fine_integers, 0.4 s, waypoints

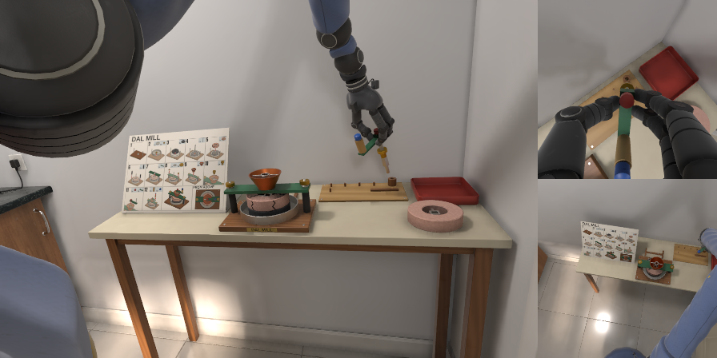R 436 -1035 200, 3 -43 -90, -100 -7 0, 16, tips 0 -21 176, 15 17 179, -15 16 178. Base. Camera -239 -252 428, 83 -46 -32, -52 -85 -12
43628,-103479,20043,20474,-19112,4569,1561,0,-2143,17621,1517,1700,17880,-1517,1636,17836,0,0,0

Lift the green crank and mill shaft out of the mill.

43854,-106021,18687,20372,-19069,4850,113,0,457,16422,1517,-495,16955,-1517,-545,16855,-1,4,4
